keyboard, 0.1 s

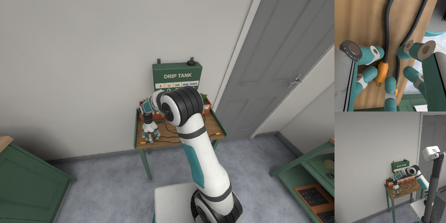R -109 707 469, 10 97 -20, -56 -11 -82, 40, tips 0 -28 147, 27 -9 146, 17 23 146, -16 23 146, -27 -9 147. Base. Camera 732, 0 68 73, 100 0 0

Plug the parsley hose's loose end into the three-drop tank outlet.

> w6 e4 x1
